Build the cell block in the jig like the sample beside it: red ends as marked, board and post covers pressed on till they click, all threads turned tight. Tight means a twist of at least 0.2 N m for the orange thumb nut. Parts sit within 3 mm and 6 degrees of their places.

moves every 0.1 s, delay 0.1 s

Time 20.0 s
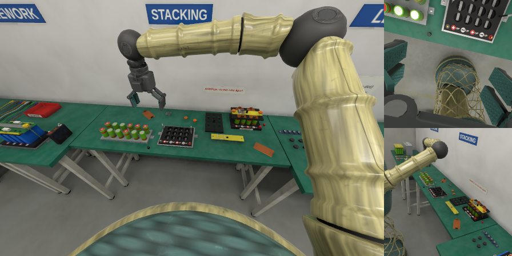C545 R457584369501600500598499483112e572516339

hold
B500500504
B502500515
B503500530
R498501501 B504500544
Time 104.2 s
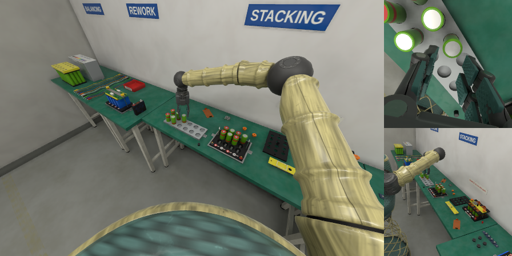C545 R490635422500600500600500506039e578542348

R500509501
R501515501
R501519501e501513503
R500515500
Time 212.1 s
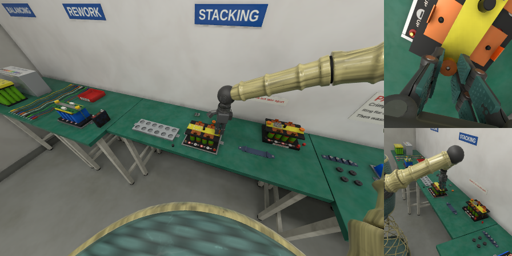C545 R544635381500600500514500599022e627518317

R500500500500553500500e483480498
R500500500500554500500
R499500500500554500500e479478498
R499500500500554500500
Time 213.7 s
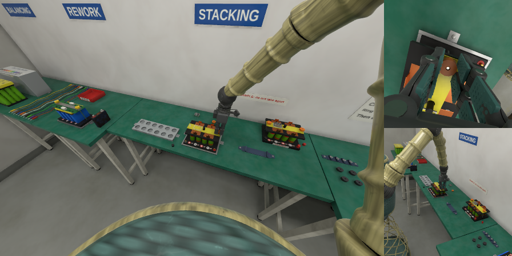C545 R544635381499600501463500407022e577483313

R498501499500543500512
R499500499500521500500
R499500499500506500500
hold
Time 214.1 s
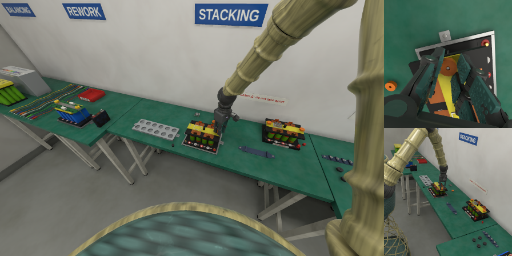C545 R544635381500600501422500437022e563480312

hold
hold
hold
hold
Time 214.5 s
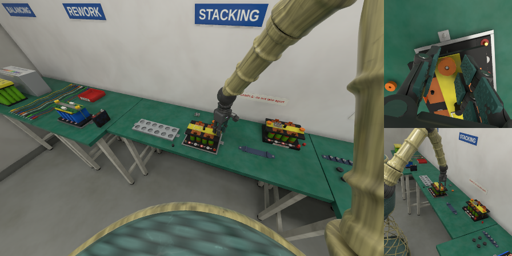C545 R544635381500600501422500437034e563480312

R499500500500490500500
R499500500500469499500e524505503
R501500500500454499500
R502500501500449500500
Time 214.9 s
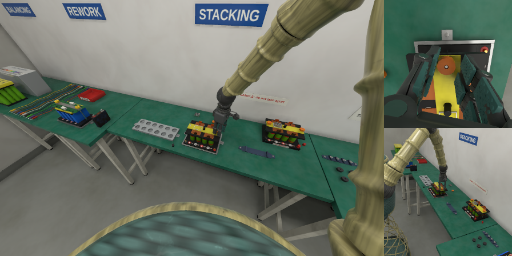C545 R544635381500600501445501416034e567481312

R500500500500449500500e542512505
R499500500500449499500
R500500500500449499500e540516504
R500500500500449500500
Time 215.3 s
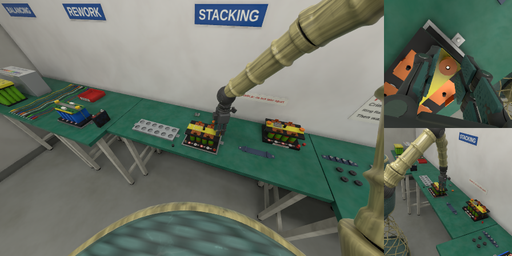C545 R544635381500600501521501402034e584486314

R501500500499450500500e539520504
R500500500499449499500e537521504
R499500500500449500500
R500500500500449500500e532522503
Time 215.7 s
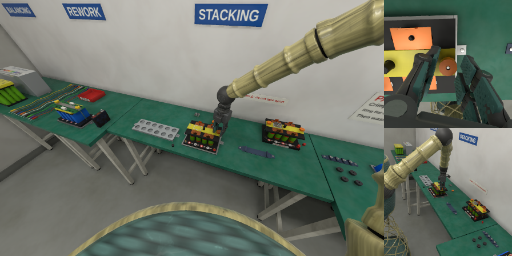C545 R544635381500600500584500446034e601495315

R500500500500449500500
R500500500500449500500e527523503
R500500500500449499500e525523502
R500500500500449499500
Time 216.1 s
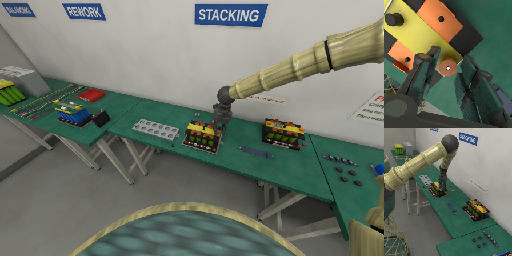C545 R544635381500600501598500520034e614504316

R500500500500449499500e520521502
R499500500500449500500
R499501499499449500500e517520502
R500500500500449499500
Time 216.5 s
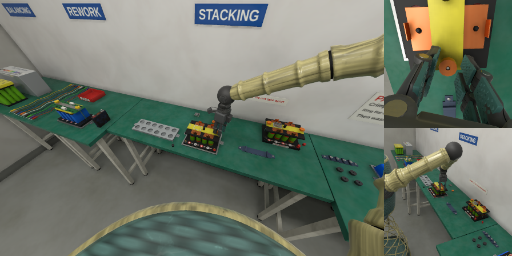C545 R544635381500600501555500584034e623513317

R500500500500448499500e514518501
R499500499500449500500
R500500500500449500500e512517501
R500500500500449499500
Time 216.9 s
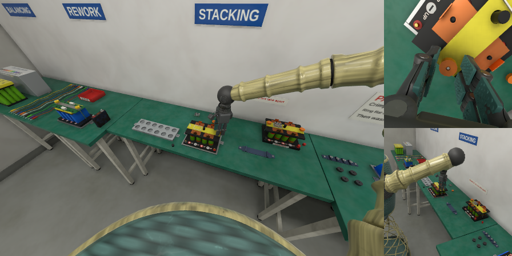C545 R544635381500600501489499599034e629521317

R499500500500449499500e510516501
R499500500499449500500
R500500500499449500500e509515501
R500500500500448499500
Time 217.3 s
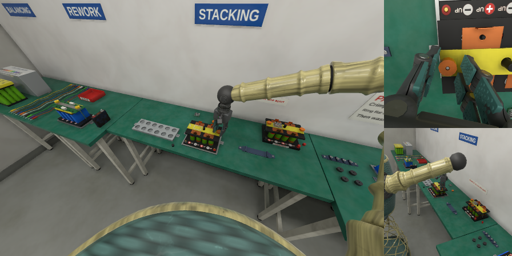C545 R544635381500600500422500563034e633528318

R499500499500458500483e506510500
R499500500500479500500
R500500500
hold
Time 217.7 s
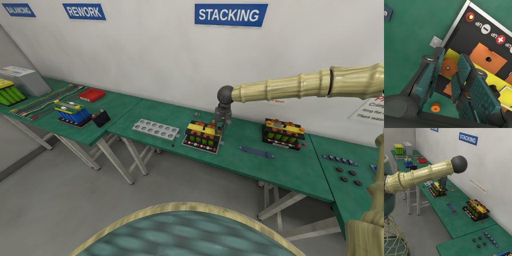C545 R544635381500600500401500510022e636532318

R500500500500500500500
hold
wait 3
R500500500500522500500e498496500
R500500500500544500500
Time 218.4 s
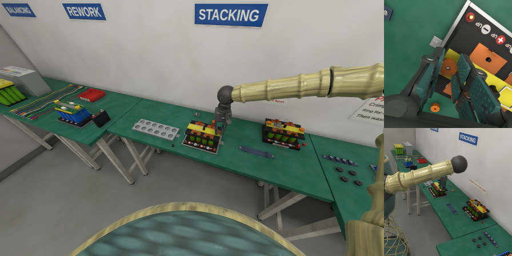C545 R544635381500600500400500510022e636532318

R500500500501551500500e493487499
R500500500501551500500
R500500500500551501500e492487499
R500500500500551501500e492487499
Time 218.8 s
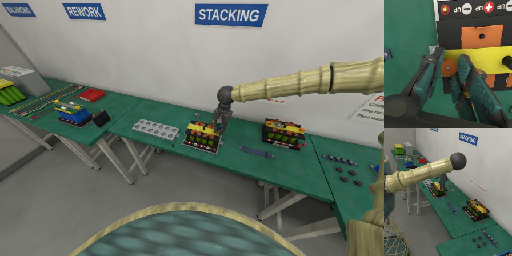C545 R544635381500600501431500572022e633527318

R500500500500551500500e491486499
R500500500500551500500
R500500500500551500500e488483499
R500500500500551500500
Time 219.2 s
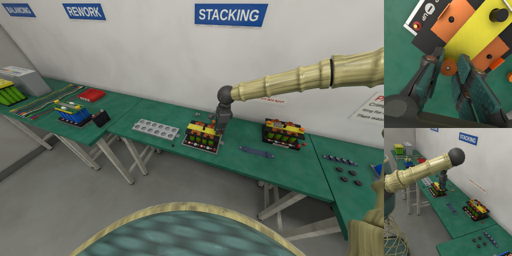C545 R544635381500600500492500600022e628520318

R500500500500551500500e486482499
R500500500500551500500
R500500500500551500500e483481498
R500500500500551500500
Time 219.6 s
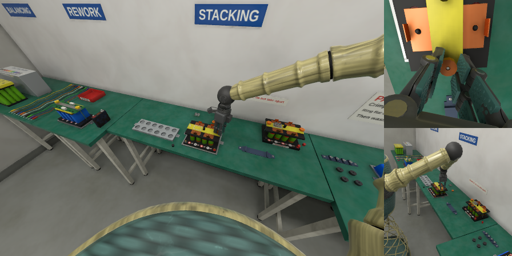C545 R544635381500600500565500576022e622512317

R500500500500551500500e480480498
R499500500500551500500
R499500500501551500500e475479498
R499500500501551500500
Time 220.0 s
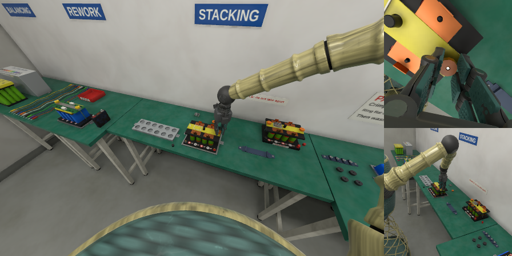C545 R544635381500600500600500499022e613503316

R499500500500551500500e471479497
R499500500500551500500
R499500499500551500500e466479497
R499500499500550500500
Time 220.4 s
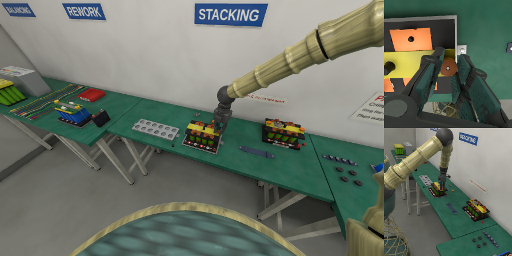C545 R544635381500600500570500429022e600494315

R499500499500550500500e462481497
R499500499500551500500
R499500499500551500500e459485496
R499500499500551500500
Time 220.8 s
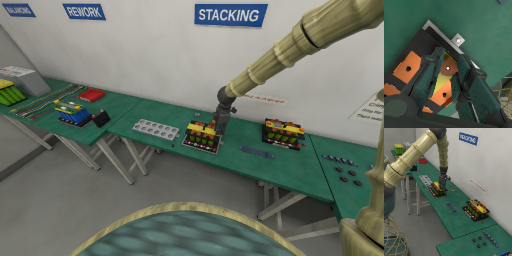C545 R544636381499600500500500400022e585486314

R499501499500551500500e459489496
R498501499500547499500
R498501500500529499500
Re493499500
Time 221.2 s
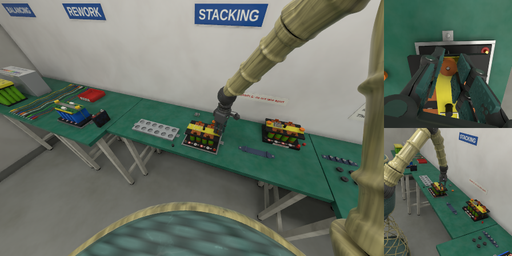C545 R544635381499600501431500428022e567481312

R499500499500501500500
hold
R499500499500499500518
hold
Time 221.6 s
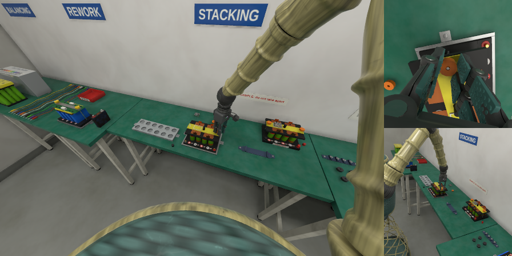C545 R544635381500600501425501434022e565481312

hold
hold
R500499500
R500493500e494495495
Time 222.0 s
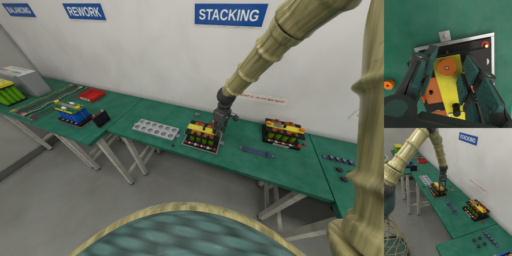C545 R544635381500600501425501434040e566481312

R499484501500498500500e490491490
R499476506500490500500e502491489
R500475511500481500500e516495493
R501485517500474500500e525503502
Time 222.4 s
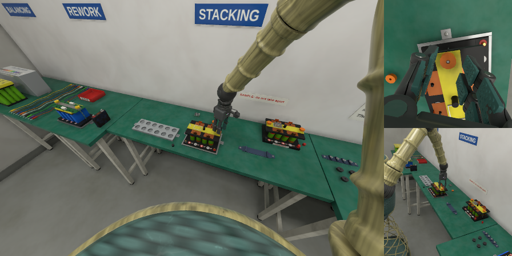C545 R544629382500600501430501429040e565478309

R501497520500469500500e527513511
R500504521499467500500e527518515
R499506520500467500500e526520516
R500506520500467500500e525521516
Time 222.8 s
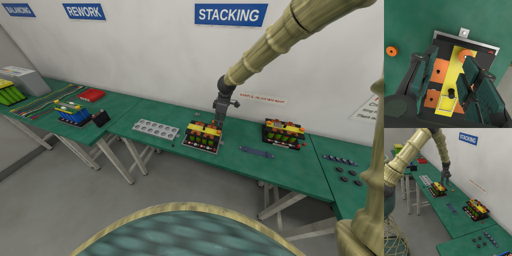C545 R544626390500600500467500405040e576482312

R500506520500467500500e524522515
R500506520500467500500e523523515
R500507520500467500500e522524515
R500506520501468500500e520524514
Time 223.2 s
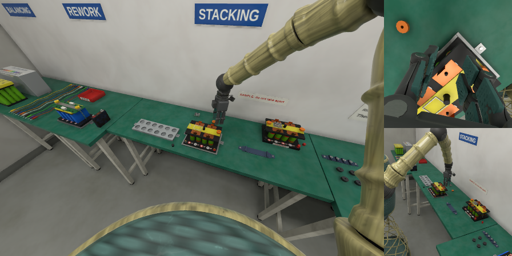C545 R544629399500600500518500402040e586492319

R500506520501468500500e518524513
R500506520500467500500e516525514
R500507520500467500500e515525513
R500507520501467500500e513526513
